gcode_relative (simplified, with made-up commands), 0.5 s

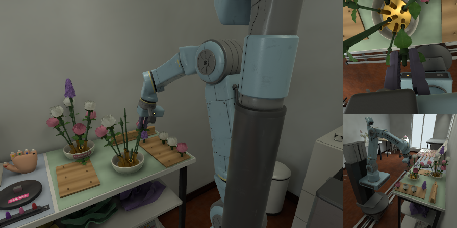R 519 36 197, 24 19 -95, -4 -98 -20, 13. Base. Camera -179 392 534, 76 -55 -35, -59 -81 0

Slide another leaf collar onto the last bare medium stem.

G91 G1 X0.3 Y-0.1 Z-1.8 A0.0 B0.0 C0.0 S27.7
